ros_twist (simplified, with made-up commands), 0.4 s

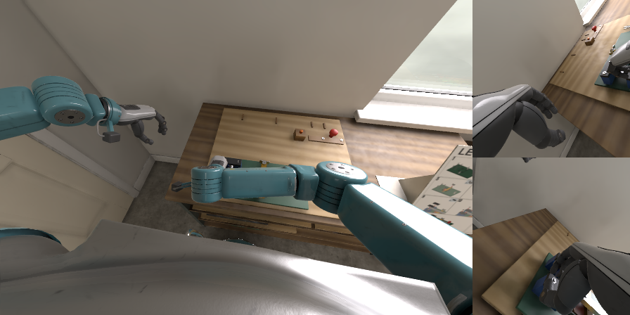R 356 113 77, 0 0 -100, 100 1 0, 5, tips 17 32 107, 18 62 108, 6 44 74. L 411 321 199, 0 0 -100, -94 34 0, 33, tips 15 -23 124, 23 -70 126, 7 -71 126. Base. Camera 130 13 588, 53 9 -85, 17 -99 0

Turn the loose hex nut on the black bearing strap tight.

right_twist: {linear: {x: 0.029, y: -0.055, z: 0.000}, angular: {x: 0.00, y: 0.00, z: 0.00}}
right_gripper: {position: 0.005}
right_thumb: {thumb_x: 0.000, thumb_y: 0.000, thumb_z: 0.000}
right_index: {index_x: 0.000, index_y: 0.000, index_z: 0.000}
right_middle: {middle_x: 0.000, middle_y: 0.000, middle_z: 0.000}
left_twist: {linear: {x: 0.000, y: 0.000, z: 0.000}, angular: {x: 0.00, y: 0.00, z: 0.00}}
left_gripper: {position: 0.033}
left_thumb: {thumb_x: 0.000, thumb_y: 0.000, thumb_z: 0.000}
left_index: {index_x: 0.000, index_y: 0.000, index_z: 0.000}
left_middle: {middle_x: 0.000, middle_y: 0.000, middle_z: 0.000}
cmd_vel: {linear: {x: 0.000, y: 0.001}, angular: {z: 0.001}}
